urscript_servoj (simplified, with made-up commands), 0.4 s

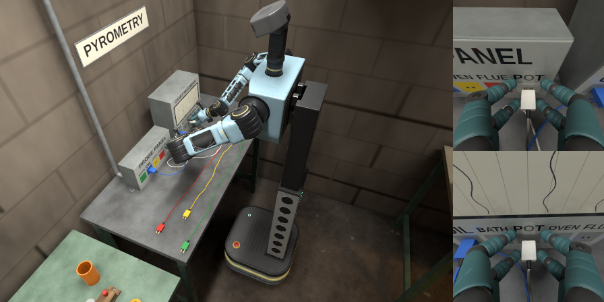R joints 58 42 -107 99 -9 -59 -162, 539 -174 934, 81 -1 -58, -2 -100 0, 34, tips 19 -25 131, 19 25 131, -19 20 131, -19 -19 131. L joints 62 24 -112 92 -2 -67 -159, 540 73 934, 82 1 -58, 1 -100 0, 34, tips 19 25 131, 19 -25 131, -19 -20 131, -19 20 131. Torso joints 869. Base. Camera -180 979 1988, 29 -65 -70, -92 -40 -1
right: servoj([1.0081, 0.7393, -1.8608, 1.7349, -0.1595, -1.0236, -2.8297])
right: rq_move(177)
right: set_thumb([0.019, -0.025, 0.131])
right: set_index([0.019, 0.025, 0.131])
right: set_middle([-0.019, 0.020, 0.131])
right: set_ring([-0.019, -0.019, 0.131])
left: servoj([1.0737, 0.4176, -1.9461, 1.5977, -0.0379, -1.1714, -2.7808])
left: rq_move(178)
left: set_thumb([0.019, 0.025, 0.131])
left: set_index([0.019, -0.025, 0.131])
left: set_middle([-0.019, -0.020, 0.131])
left: set_ring([-0.019, 0.020, 0.131])
set_torso([0.869])
set_base([0.000, 0.000, 0.0000])

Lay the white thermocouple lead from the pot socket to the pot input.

right: servoj([0.9867, 0.7681, -1.8765, 1.7836, -0.2052, -1.0427, -2.8111])
right: rq_move(167)
right: set_thumb([0.019, -0.028, 0.131])
right: set_index([0.019, 0.027, 0.131])
right: set_middle([-0.019, 0.027, 0.131])
right: set_ring([-0.019, -0.027, 0.131])
left: servoj([1.0553, 0.4367, -1.9642, 1.6499, -0.0751, -1.2078, -2.7608])
left: rq_move(165)
left: set_thumb([0.019, 0.028, 0.131])
left: set_index([0.019, -0.028, 0.131])
left: set_middle([-0.019, -0.027, 0.131])
left: set_ring([-0.019, 0.026, 0.131])
